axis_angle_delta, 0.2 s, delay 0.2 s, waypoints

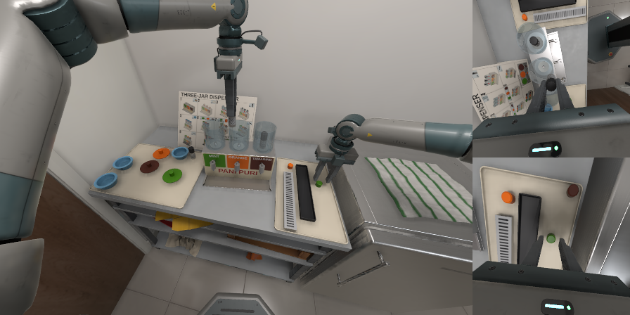R 599 -356 49, 0 0 -100, -16 -99 0, 41. L 650 36 335, 0 0 -100, -99 16 0, 25. Base. Head 2 42. Camera 140 1 581, 74 3 -67, 4 -100 0

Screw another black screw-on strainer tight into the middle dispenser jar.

right position: 0.0 0.0 0.0; rotation: 0.58 -0.22 -0.79 0.6
left position: 2.9 -2.7 -0.3; rotation: -0.02 -0.03 1.00 15.2; gripper: 1.9
base: 0.0 0.0 0.0
